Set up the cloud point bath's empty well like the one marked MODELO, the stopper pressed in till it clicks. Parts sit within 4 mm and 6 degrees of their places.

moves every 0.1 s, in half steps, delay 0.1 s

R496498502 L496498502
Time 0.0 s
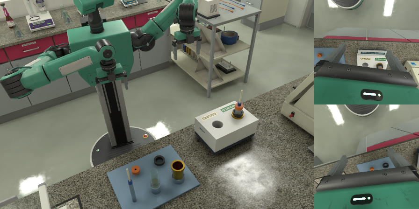C539 R437672489500600500594500534110e351632456 L524652528500600499594500534110e545599619

B502503501
B506511503
R501500501 B512522505
B518532508
B523541510
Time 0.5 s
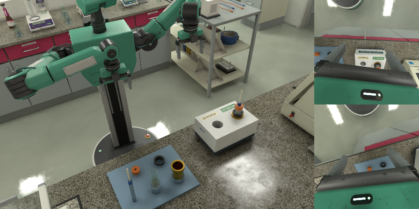C539 R447672488501600500593499536110e363632453 L534651528501600499593499536110e554599619

L509502502 B527548512
B530552513
B531554513
B530555513
B528552513
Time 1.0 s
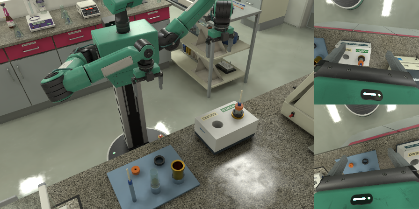C539 R482672485500600500592500540110e394632448 L567652529500600499592500540110e579599621

B526547512
B523541511
B519533508
B514523506
B507511503
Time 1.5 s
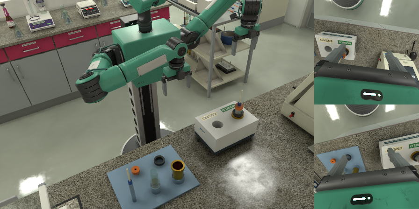C539 R512672485500600500590500543110e427632443 L596652532500600499590500543110e605599624

hold
hold
hold
hold
hold
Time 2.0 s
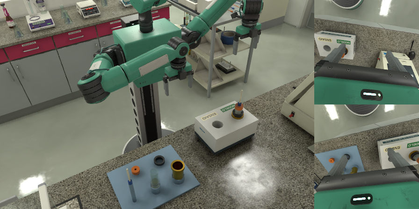C539 R513672485501600500590500544110e432632443 L596652532501600499590500544110e608599625

hold
hold
hold
hold
hold
